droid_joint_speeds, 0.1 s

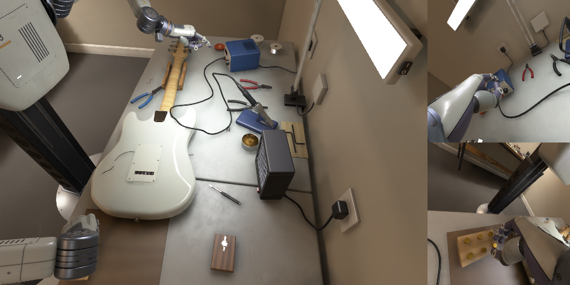R joints 81 60 -105 89 117 -87 -127, 419 -338 43, 0 0 -100, -87 50 0, 17, tips 15 31 124, 24 63 125, 6 63 125, -10 40 66, -21 39 59. L joints 46 98 -77 135 4 -63 106, 430 464 138, 32 20 -93, -79 -48 -37, 0, tips 33 -78 94, 29 -110 121, 5 -40 64, -10 -37 59, -22 -37 54. Torso joints 642. Base. Camera 791 -405 716, -19 58 -79, 95 31 0

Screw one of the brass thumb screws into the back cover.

[-0.06, -0.02, 0.00, -0.03, -0.02, 0.04, -0.02, 0.82, 0.000, 0.000, 0.000, 0.000, 0.000, 0.000, 0.000, 0.000, 0.000, 0.000, 0.000, 0.000, 0.000, 0.000, 0.000, 0.00, -0.01, 0.00, 0.00, 0.00, 0.00, 0.00, 1.00, 0.000, 0.000, 0.000, 0.000, 0.000, 0.000, 0.000, 0.000, 0.000, 0.000, 0.000, 0.000, 0.000, 0.000, 0.000, 0.000, 0.000, 0.000, 0.00]
